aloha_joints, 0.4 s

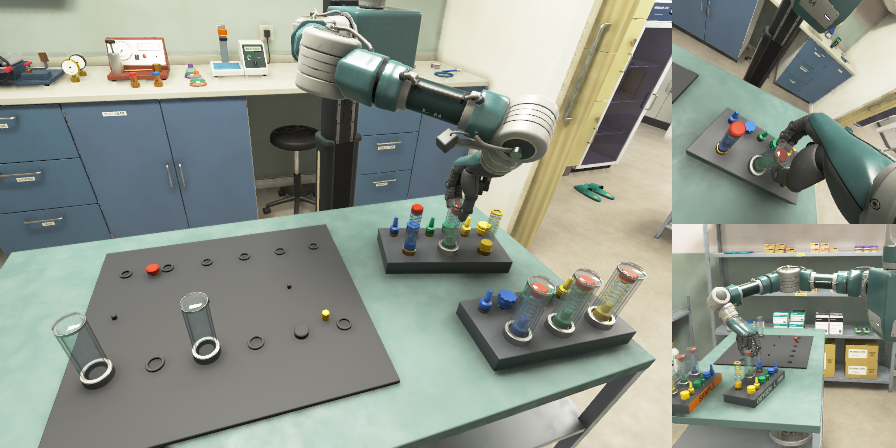R joints 93 23 -103 63 131 -98 -116, 543 -70 145, 0 0 -100, -91 42 0, 29, tips 14 24 124, 24 67 125, 6 68 125, -10 40 61, -21 40 56. Torso joints 732. Base. Camera 952 -562 501, -72 39 -57, 45 89 4
[1.632, 0.408, -1.793, 1.100, 2.287, -1.711, -2.032, 0.30, 0.014, 0.024, 0.124, 0.024, 0.067, 0.125, 0.006, 0.068, 0.125, -0.010, 0.040, 0.061, -0.021, 0.040, 0.056, 0.732, 0.000, 0.000, 0.000]

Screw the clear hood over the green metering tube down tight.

[1.678, 0.685, -1.835, 1.452, 2.303, -1.127, -1.287, 0.14, 0.018, 0.044, 0.118, 0.022, 0.057, 0.122, 0.005, 0.058, 0.121, -0.010, 0.041, 0.057, -0.021, 0.041, 0.053, 0.734, 0.000, 0.000, 0.000]
